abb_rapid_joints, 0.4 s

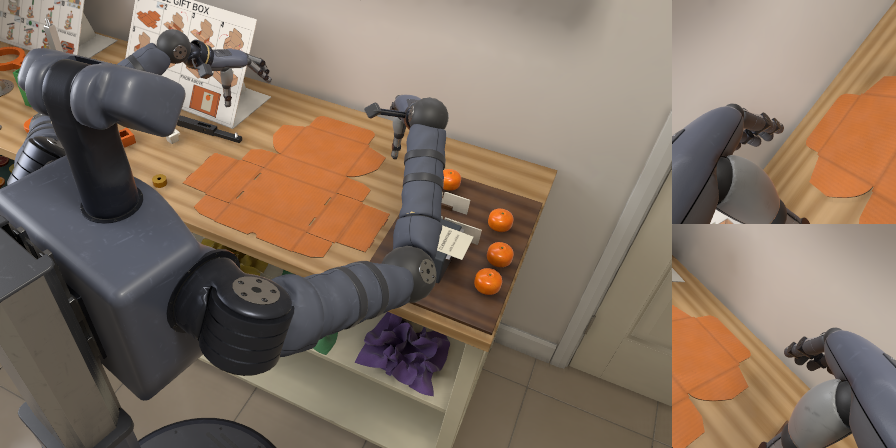R joints 65 12 -39 67 58 -61 -4, 719 -8 1020, 15 31 -94, 76 58 31, 96, tips 15 -12 123, 21 106 124, 4 106 125, -13 107 122, -28 104 102. L joints 44 59 -27 89 69 -55 -3, 646 388 995, 29 -9 -95, -91 27 -31, 96, tips 15 12 123, 21 -106 124, 4 -106 125, -13 -107 122, -28 -104 102. Torso joints 672. Base. Camera -226 -604 1815, 56 45 -70, 64 -77 2
T_ROB_R: MoveAbsJ [65.0,12.1,-39.3,66.8,57.8,-61.0,-3.5], vmax, fine, tool0;
T_ROB_R: g_MoveTo 96.0;
T_ROB_R: Set_thumb [14.9,-12.1,123.1];
T_ROB_R: Set_index [21.1,105.7,124.2];
T_ROB_R: Set_middle [3.9,106.3,125.3];
T_ROB_R: Set_ring [-12.5,106.7,121.6];
T_ROB_R: Set_little [-28.2,104.4,102.2];
T_ROB_L: MoveAbsJ [43.7,58.5,-27.0,89.4,69.1,-54.5,-3.2], vmax, fine, tool0;
T_ROB_L: g_MoveTo 96.0;
T_ROB_L: Set_thumb [15.1,12.0,123.1];
T_ROB_L: Set_index [21.1,-105.7,124.2];
T_ROB_L: Set_middle [4.0,-106.2,125.3];
T_ROB_L: Set_ring [-12.5,-106.9,121.6];
T_ROB_L: Set_little [-28.1,-104.4,102.2];
Set_torso [671.7];
Set_base [0.0,0.0,0.0];

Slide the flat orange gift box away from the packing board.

T_ROB_R: MoveAbsJ [70.2,7.4,-48.5,62.9,55.0,-57.2,-1.5], vmax, fine, tool0;
T_ROB_R: Set_thumb [14.9,-12.0,123.1];
T_ROB_L: MoveAbsJ [43.6,58.5,-26.9,89.4,69.1,-54.5,-3.2], vmax, fine, tool0;
